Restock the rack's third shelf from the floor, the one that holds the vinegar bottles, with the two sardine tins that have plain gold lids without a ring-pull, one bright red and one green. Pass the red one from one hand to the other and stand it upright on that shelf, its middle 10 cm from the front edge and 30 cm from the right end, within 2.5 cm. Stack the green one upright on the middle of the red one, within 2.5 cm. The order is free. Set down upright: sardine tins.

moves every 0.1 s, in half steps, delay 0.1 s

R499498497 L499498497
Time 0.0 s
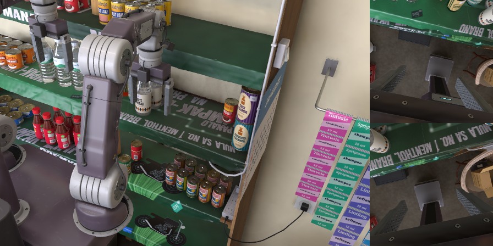C536 R483644465500600500589500455110e467575403 L404627493500600500589500455110e381573436

R499502497 L499502497
R501508498e500508500 L499508497e500508500
R500514500e500518500 L501514498e500518500
R500522500e500526500 L500522500e500526500
R498530499e500532500 L500530500e500532500
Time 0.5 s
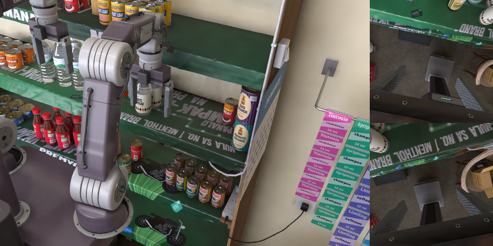C536 R483647465500600500589500455110e467577404 L404629493500600500589500455110e381575436

R499538497e500538500 L499538497e500538500
R499544497e500542500 L499544497e499542497
R501550498e500542500 L499550497e499542497
R501550498e500542500 L501548498e499542497
R499544497e500542500 L501542498e500542500
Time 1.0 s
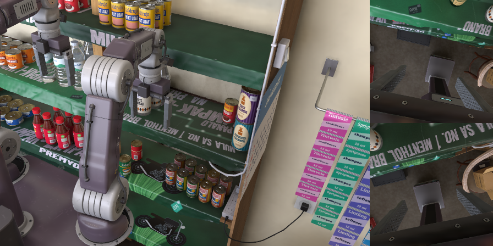C536 R483658465500600500589500455110e467586404 L404641493500600500589500455110e381584435

R499542497e500542500 L498542499e500542500
R498538499e500542500 L498540499e500542500
R500538500e500542500 L499540497e500542500
R501542498e500542500 L501542498e500542500
R501542498e500542500 L501540498e500542500
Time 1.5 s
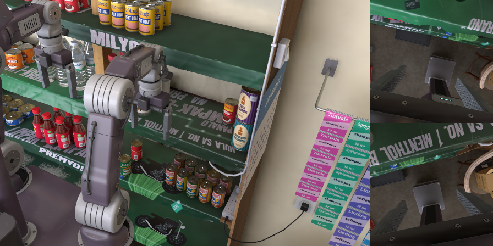C536 R483669465500600500589500455110e467597404 L404652493500600500589500455110e381595435

R499542497e500542500 L499540497e500542500
R498540499e500542500 L499540497e500542500
R499538497e500542500 L498540499e500542500
R501538498e500542500 L500538500e500542500
R501542498e500542500 L501542498e500542500
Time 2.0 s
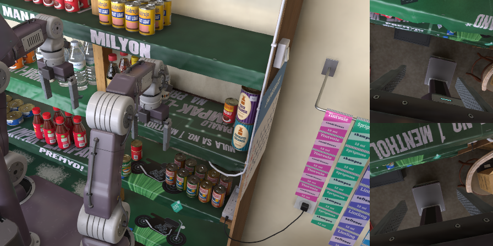C536 R483681465500600500589500455110e467609404 L404663493500600500589500455110e381606435

R498542499e500542500 L501542498e500542500
R498540499e500542500 L499540497e500542500
R501538498e500542500 L499538497e500542500
R501542498e500542500 L499542497e500542500
R499540497e500542500 L500540500e500542500
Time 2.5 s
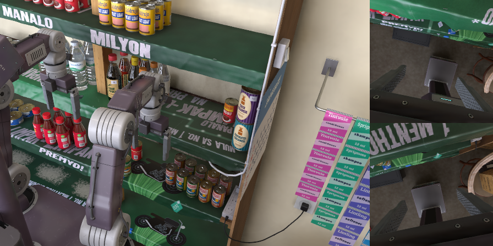C536 R484692465500600500589500455110e467620404 L404674493500600500589500455110e381617435

R498542499e500542500 L500542500e500542500
R500540500e500542500 L499540497e500542500
R501540498e500542500 L499540497e500542500
R499540497e500542500 L499540497e500542500
R499540497e500542500 L500540500e500542500
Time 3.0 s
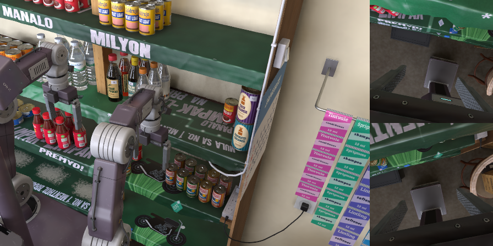C536 R484703465500600500589500455110e467631404 L404685493500600500589500455110e381628435

R498542499e500542500 L500542500e500542500
R500540500e500542500 L501540498e500542500
R501540498e500542500 L499540497e500542500
R501540498e500542500 L499540497e500542500
R499542497e500542500 L498542499e500542500
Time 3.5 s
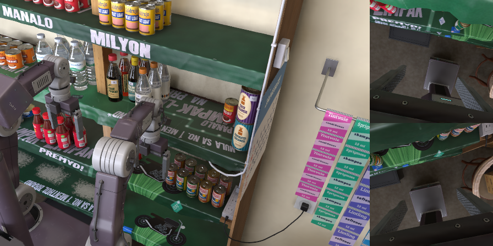C536 R484714465500600500589500455110e467642404 L404696493500600500589500455110e381639435

R498540499e500542500 L500540500e500542500
R498536499e500542500 L501536498e500542500
R500528500e500542500 L501528498e501542503
R501520498e500532500 L499520497e501532503
R501512498e500518500 L498512499e500518500
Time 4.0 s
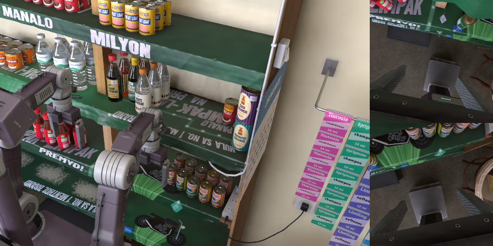C536 R483723465500600500589500455110e467653404 L404706493500600500589500455110e381651436

hold
hold
R499500497502500501496 L503502499501500498494
R502496497506496501500 L514514508506500497500
R507492495513490501491 L528530516514500492489
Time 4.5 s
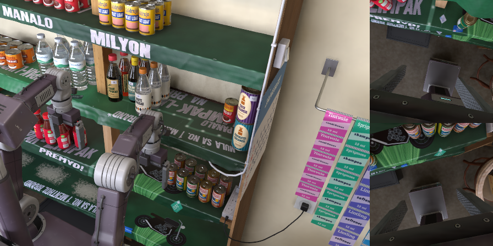C536 R483724465500600501589501455106e467655403 L405707494501600501589500455104e381653436

R511486493520484502500 L542544527521502487500
R514482492524480502496 L552554533528502484494
R515478490528478503500 L559562537533502482500
R513478489531478502495 L562564541535502479495
R511478490531478502500 L562562541536504477500
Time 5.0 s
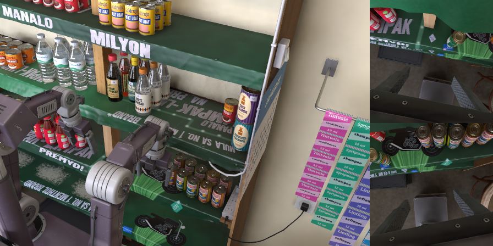C536 R487720463496598521595510472092e465653392 L417721502513597522589499453088e380652431

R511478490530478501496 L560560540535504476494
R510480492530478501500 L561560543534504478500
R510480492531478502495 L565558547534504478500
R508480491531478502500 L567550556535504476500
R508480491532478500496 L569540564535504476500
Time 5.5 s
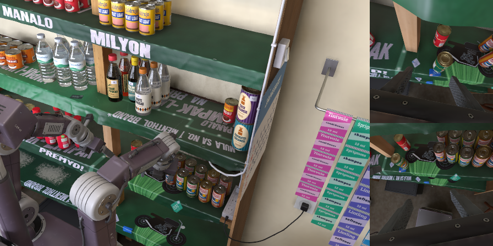C536 R489714460487588546598517495083e459652381 L434737514531582548586497450082e381652432

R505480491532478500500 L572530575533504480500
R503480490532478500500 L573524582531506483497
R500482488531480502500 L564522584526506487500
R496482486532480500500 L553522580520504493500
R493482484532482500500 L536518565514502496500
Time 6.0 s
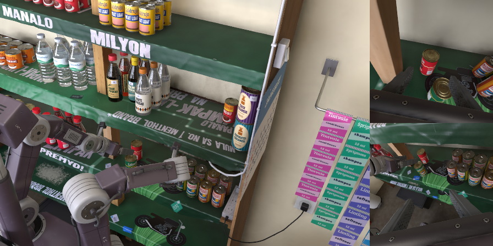C536 R490709458476571566597516518079e454653379 L451745534544562564584497445079e394658450

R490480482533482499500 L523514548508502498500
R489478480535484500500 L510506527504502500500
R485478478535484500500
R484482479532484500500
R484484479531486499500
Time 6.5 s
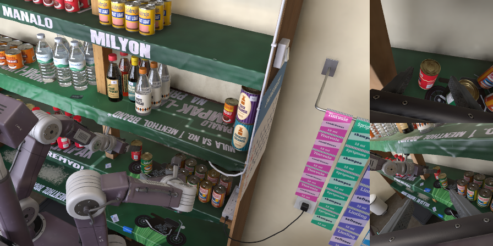C536 R488704453465548581593507536079e453653382 L455748542545559567583500444079e399663458

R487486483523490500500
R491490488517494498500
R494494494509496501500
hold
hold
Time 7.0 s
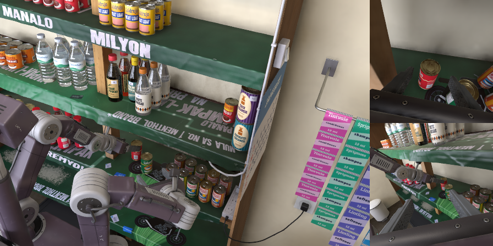C536 R485702450460534585590500543079e455652383 L455748542545559567583500444079e399663458

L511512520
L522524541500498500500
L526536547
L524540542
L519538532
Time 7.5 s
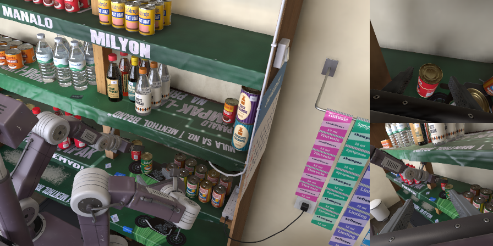C536 R485702450460534585590500543079e456652383 L460753550544559567583500445079e403668464

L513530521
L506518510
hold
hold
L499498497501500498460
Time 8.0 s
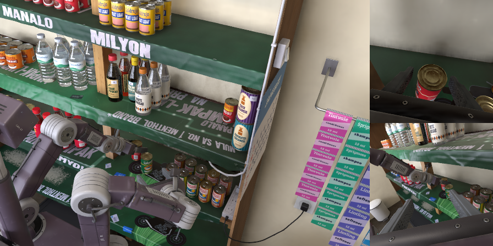C536 R485702450459534585590500543079e456652383 L462759554545559567583500445079e407675470

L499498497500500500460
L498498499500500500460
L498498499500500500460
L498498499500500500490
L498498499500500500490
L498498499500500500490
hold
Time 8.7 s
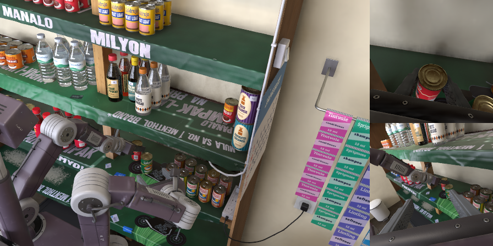C536 R485702450459534585590500543079e456652383 L462759554545559567583500445052e406674470

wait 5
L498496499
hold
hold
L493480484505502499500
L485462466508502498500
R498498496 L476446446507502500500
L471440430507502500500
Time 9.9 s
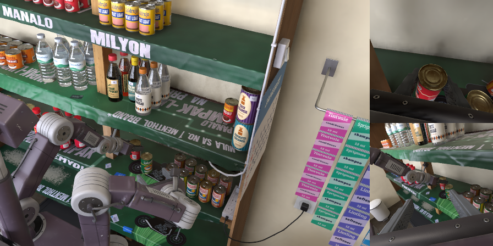C536 R485702450459534585590500543079e456652383 L460754549546556569583501444052e405671467

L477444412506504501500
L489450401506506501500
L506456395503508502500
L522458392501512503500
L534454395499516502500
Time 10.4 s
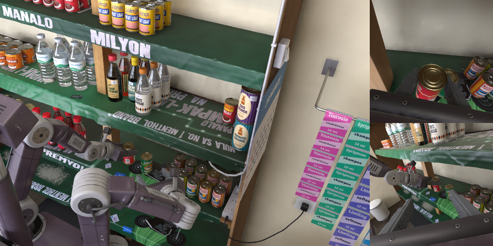C536 R485702450459534585590500543079e456652383 L458741525548553569580505440052e397658448

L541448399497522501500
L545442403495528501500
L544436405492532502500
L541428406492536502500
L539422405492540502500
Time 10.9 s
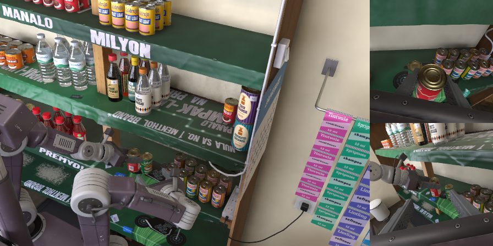C536 R485702450459534585590500543079e456652383 L468727500561557555565504424052e385653432

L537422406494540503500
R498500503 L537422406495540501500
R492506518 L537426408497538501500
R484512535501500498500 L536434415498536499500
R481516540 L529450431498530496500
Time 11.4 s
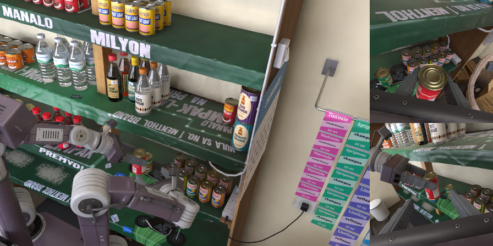C536 R484702452459534585590500543079e456652383 L477708477574560530536502407052e374652424

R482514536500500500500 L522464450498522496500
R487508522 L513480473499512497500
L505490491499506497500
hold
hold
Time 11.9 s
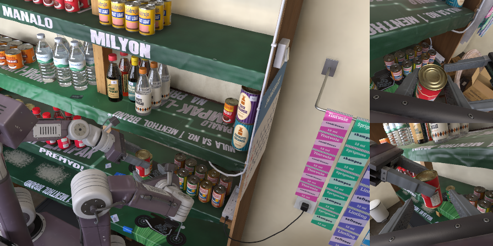C536 R481705458459534585590500543079e456652382 L481702468579559519523500403052e373652423

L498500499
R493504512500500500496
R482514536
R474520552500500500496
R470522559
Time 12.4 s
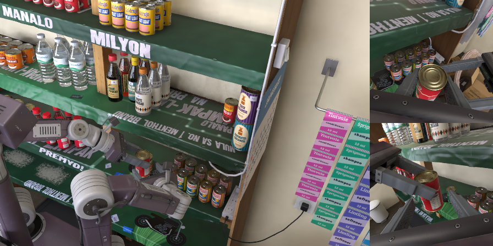C536 R479707463459534585590500543072e456652382 L480702468579559519523500403052e373652423

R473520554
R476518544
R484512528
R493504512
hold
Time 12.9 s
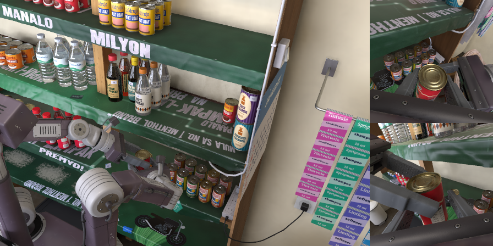C536 R473711474459534585590500544072e460652383 L481702468579559519523500403052e373652423

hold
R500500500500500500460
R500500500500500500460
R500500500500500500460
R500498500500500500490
